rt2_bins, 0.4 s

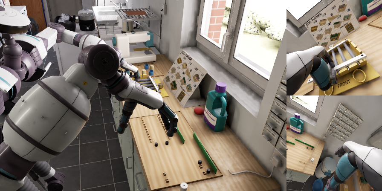R 621 -423 479, 0 0 -100, 100 0 0, 119, tips 21 -14 152, 30 130 154, 6 130 155. L 577 610 82, 0 0 -100, -96 -26 0, 0, tips 24 -43 132, 27 -72 136, 9 -56 78. Base. Camera 587 -962 922, 4 85 -52, 100 -4 1

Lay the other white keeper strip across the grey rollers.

0 128 128 128 128 128 128 0 128 128 128 128 128 128 128 128 128 128 128 127 128 128 128 254 128 128 128 128 128 128 128 128 128 128 128 128
